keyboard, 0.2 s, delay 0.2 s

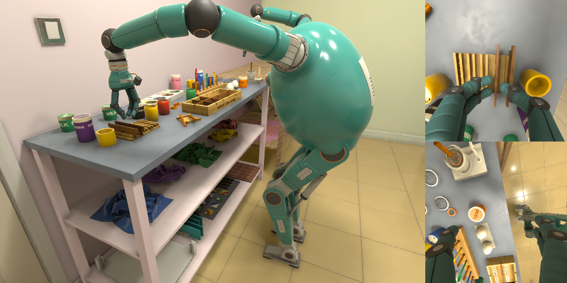R 254 124 1532, 1 100 0, 79 0 -61, 126, tips 0 -75 146, 12 74 147, -12 74 147. L -306 247 796, 0 100 -1, -48 -1 -88, 13, tips 0 15 145, 12 -14 147, -12 -14 147. Base. Camera 1167, -1 41 91, 100 3 0

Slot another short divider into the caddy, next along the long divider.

L> f7
